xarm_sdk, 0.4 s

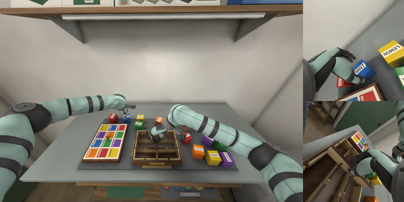R 475 2 79, 4 1 -100, -5 100 1, 1, tips 13 31 105, 20 46 105, 5 45 106. L 666 213 82, 0 0 -100, -97 -25 0, 57, tips 12 -4 105, 20 -75 105, 5 -74 105. Base. Camera 158 6 540, 83 5 -56, 6 -100 -1
right.set_servo_cartesian([475.3, 1.6, 79.1, 179.3, 2.3, -176.9])
right.set_gripper_position(15)
right.move_thumb(12.6, 31.4, 105.0)
right.move_index(20.4, 45.5, 105.1)
right.move_middle(5.4, 45.3, 105.8)
left.set_servo_cartesian([665.5, 212.7, 82.2, 180.0, -0.1, -75.5])
left.set_gripper_position(606)
left.move_thumb(12.3, -4.3, 104.7)
left.move_index(20.2, -74.5, 105.5)
left.move_middle(5.1, -74.2, 105.1)
base.move(0.0, 0.0, 0.0)

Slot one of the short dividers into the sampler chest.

right.set_servo_cartesian([474.9, 2.2, 61.7, 180.4, 2.7, -176.8])
right.set_gripper_position(1)
right.move_thumb(12.9, 37.8, 103.2)
right.move_index(19.6, 43.3, 104.2)
right.move_middle(5.1, 41.8, 104.3)
left.set_servo_cartesian([665.5, 212.9, 82.0, 180.0, -0.1, -75.5])
left.set_gripper_position(603)
left.move_thumb(12.3, -4.4, 104.7)
left.move_index(20.2, -75.1, 105.4)
left.move_middle(5.0, -74.4, 105.1)
base.move(-0.1, 0.0, 0.0)
